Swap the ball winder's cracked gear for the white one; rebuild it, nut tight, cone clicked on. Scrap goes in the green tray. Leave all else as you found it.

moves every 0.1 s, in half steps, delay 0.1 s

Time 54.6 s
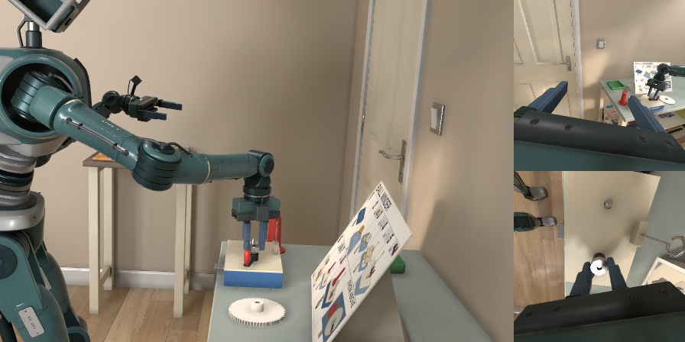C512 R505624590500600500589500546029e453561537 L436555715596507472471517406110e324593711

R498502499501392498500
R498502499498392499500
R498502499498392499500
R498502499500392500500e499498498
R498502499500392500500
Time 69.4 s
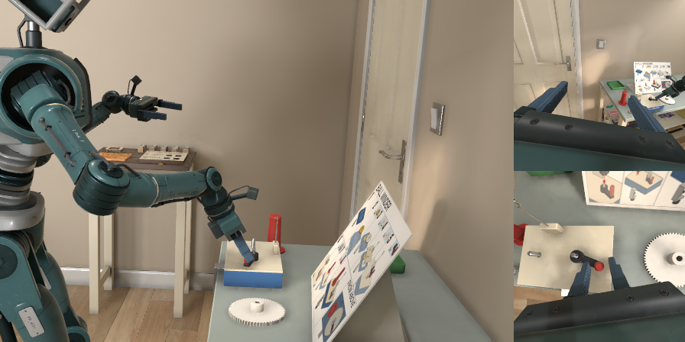C512 R502626578549586514527500404033e432568510 L436555715596507472471517406110e324593711

hold
R500498500500500500467
hold
hold
R500500500
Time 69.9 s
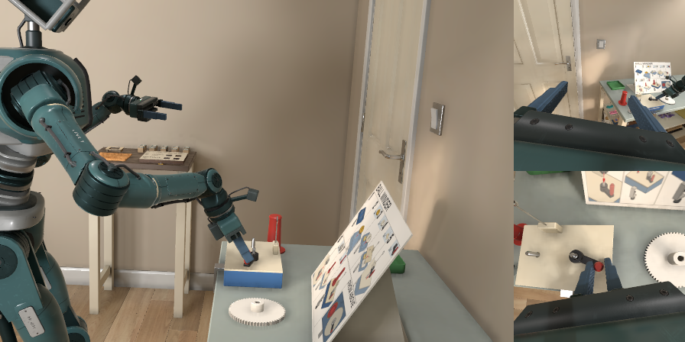C512 R502626578549586514527500404016e432568510 L436555715596507472471517406110e324593711

hold
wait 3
R498486499
R498468499
R498452499
R501448498
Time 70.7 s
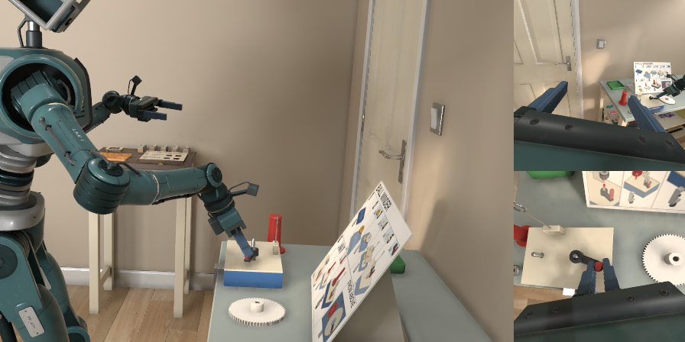C512 R502621578549586514527500404014e432567509 L436555715596507472471517406110e324593711

R511454493
R522468484
R538492470
R554514453501502498500
R565528442501504498500
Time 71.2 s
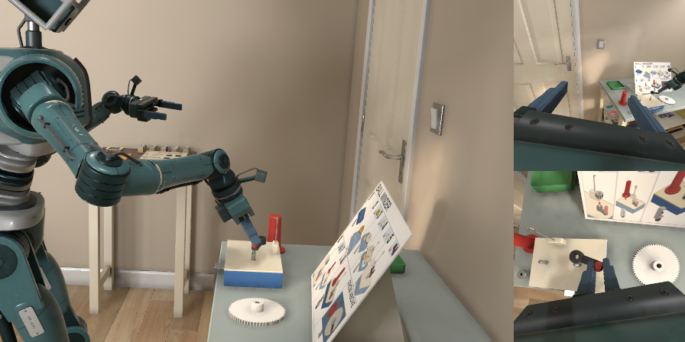C512 R509615571549586514527500404014e433563508 L436555715596507472471517406110e324593711

R571534438
R570532440500502500500
R564532446500504500500
R548534460
R528540477
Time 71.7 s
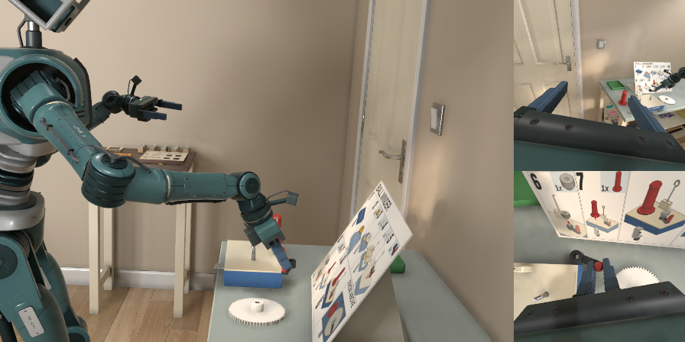C512 R525623557549586512524500403014e435564510 L436555715596507472471517406110e324593711

R512538489
R502536499
R500532500
R500532500
R500528500501502498500
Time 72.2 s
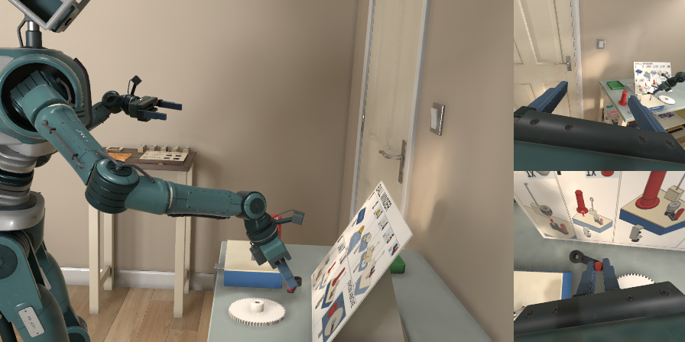C512 R527633555549586512524500403014e436568514 L436555715596507472471517406110e324593711

R500526500
R499516502500500500500
hold
hold
R498500499500500500519
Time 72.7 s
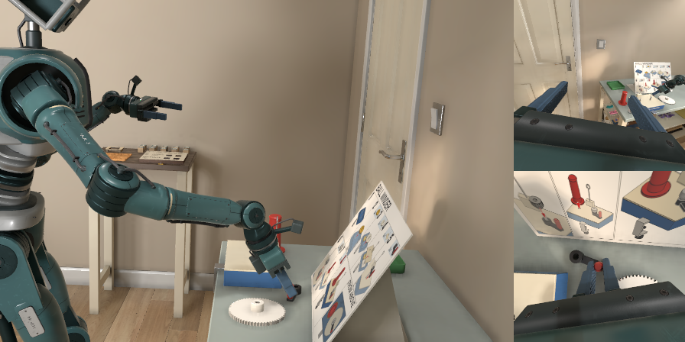C512 R527637555550586512523500403014e436570515 L436555715596507472471517406110e324593711

hold
hold
hold
hold
hold
R498482499
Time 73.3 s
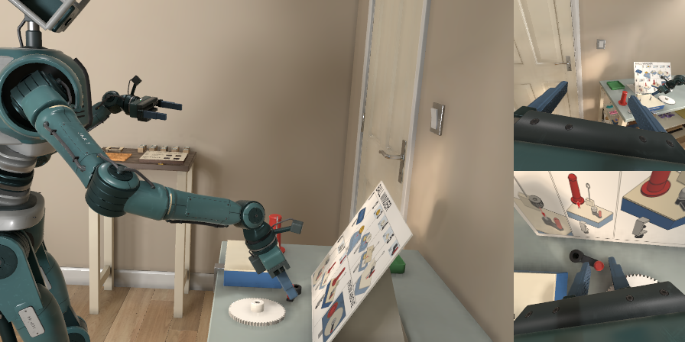C512 R527637555550586512523500403033e436570515 L436555715596507472471517406110e324593711

R496464499
R494448498
R492442498500500500525
R494432498500502500500
R496422499500504500500
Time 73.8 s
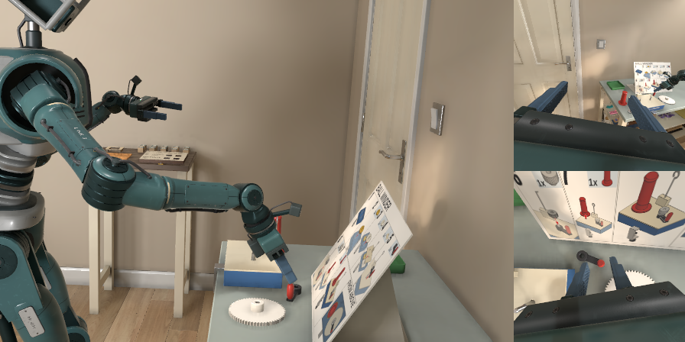C512 R526623555550586512523500403047e435564510 L436555715596507472471517406110e324593711

R499406498500504500500
R500396500499506502500
R500400508499506502500
R498412520500506500500
R494434542500508500500
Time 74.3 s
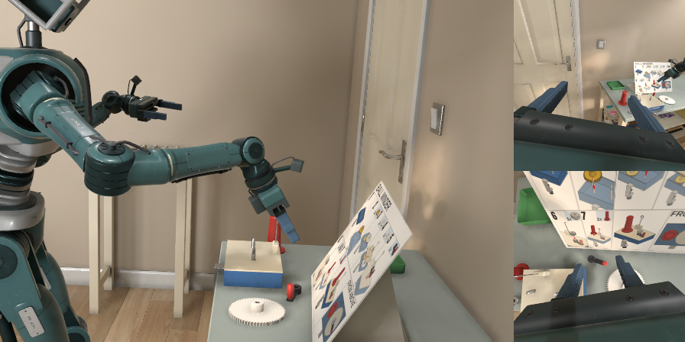C512 R525598557550586509518500402058e437557508 L436555715596507472471517406110e324593711

R491454564500508500500
R489478586499506502500
R487492600500506500500
R484500608500506500500
R484502608500506500500
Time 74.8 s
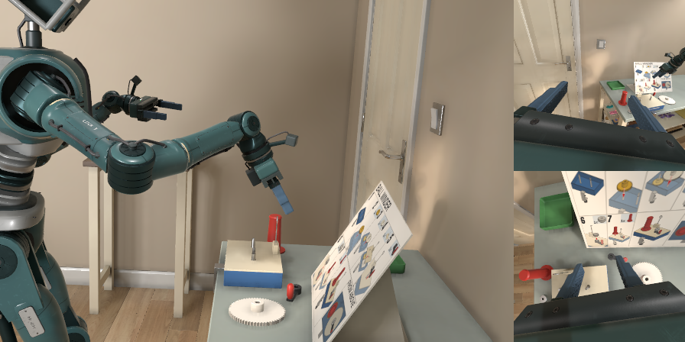C512 R523592577551586506512500401058e444559518 L436555715596507472471517406110e324593711

R485502606500508500500e536510575
R485508600500508500500
R488526582500506500500
R492548562500506500500
R495570538500506500500
